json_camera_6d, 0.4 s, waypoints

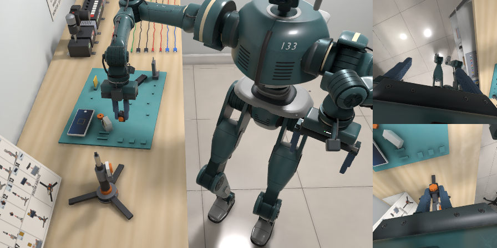R -218 -29 1189, -2 85 52, 100 6 -5, 21. L 313 78 838, 0 70 71, -85 -37 37, 110. Base. Camera 1025, 0 -70 -71
{"right": {"position": [-0.218, -0.029, 1.189], "rotation": [0.078, -0.517, 0.852, 0.997, 0.061, -0.054], "gripper": 0.021}, "left": {"position": [0.313, 0.078, 0.838], "rotation": [-0.528, 0.606, -0.595, -0.849, -0.375, 0.372], "gripper": 0.110}, "base": [0.000, 0.000, 0.000]}

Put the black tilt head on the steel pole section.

{"right": {"position": [-0.254, 0.023, 1.051], "rotation": [-0.176, -0.508, 0.843, 0.983, -0.135, 0.124], "gripper": 0.000}, "left": {"position": [0.313, 0.078, 0.838], "rotation": [-0.528, 0.606, -0.595, -0.849, -0.375, 0.371], "gripper": 0.110}, "base": [0.000, 0.000, 0.000]}
